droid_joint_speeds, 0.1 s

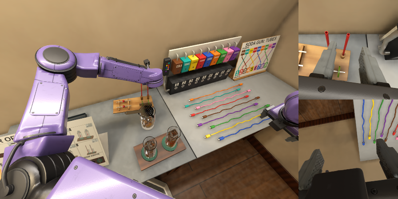R joints 148 67 36 122 -72 -101 -51, 487 -377 1115, 33 -38 -86, 76 65 0, 94. L joints 114 33 54 100 35 83 81, 632 214 1049, 61 34 -71, 48 -87 0, 40. Torso joints 826. Base. Head 20 51. Camera 121 26 1537, 59 21 -78, 34 -94 0

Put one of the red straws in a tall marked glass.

[0.01, 0.00, 0.00, 0.01, 0.01, -0.01, 0.01, 0.00, 0.01, 0.01, 0.00, 0.02, -0.01, 0.00, 0.00, 0.57, 0.000, 0.000, 0.000, 0.00, 0.00, 0.00]
